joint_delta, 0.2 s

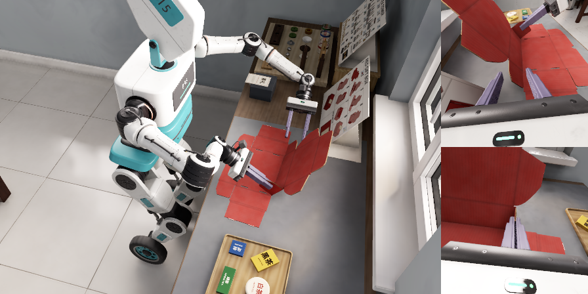R joints 93 26 -126 122 -165 83 -58, 529 -115 64, 85 -3 -53, -3 -100 0, 2. L joints 77 44 -97 57 -26 66 -98, 573 171 69, 5 -86 -51, -100 -6 1, 60. Torso joints 292. Base. Camera 629 -1070 1298, -20 65 -74, 95 32 2

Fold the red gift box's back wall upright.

R527484466500514487532498 L478466502507504451502500 T498 B500500500
